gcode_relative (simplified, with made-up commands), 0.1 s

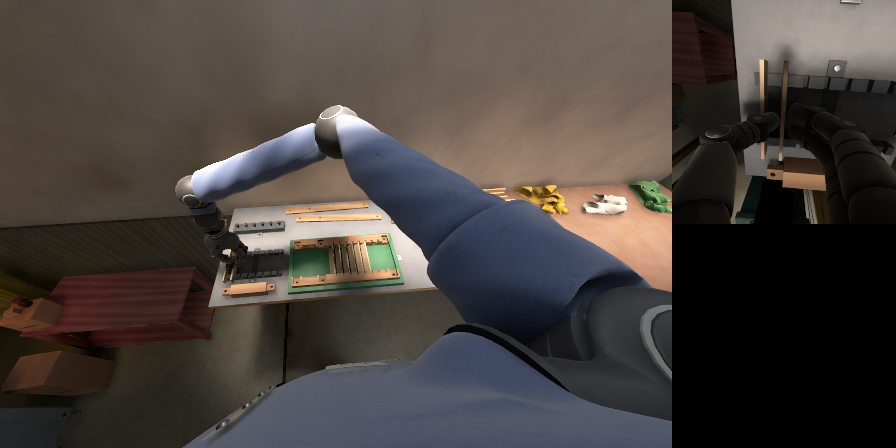R 678 254 53, 1 5 -100, -17 -98 -5, 12, tips 0 -18 177, 15 16 178, -15 16 178. Base. Head -15 50. Camera 133 -21 836, 61 -17 -77, -26 -97 0

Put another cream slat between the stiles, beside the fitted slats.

G91 G1 X0.1 Y0.2 Z-3.0 A0.0 B0.0 C0.0 S11.7
